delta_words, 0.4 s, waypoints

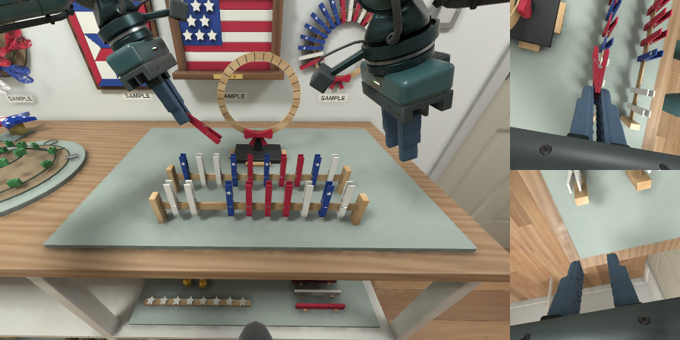R 215 154 270, 41 91 1, 1 -1 100, 28. L -133 148 368, 41 91 -1, -1 0 -100, 6. Base. Camera 1185, 0 60 80, 100 0 0

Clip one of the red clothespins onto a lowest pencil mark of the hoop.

R left 33 down 4 tipaway 0 L left 27 down 28 away 60 tipright 26 close 6 B500500500
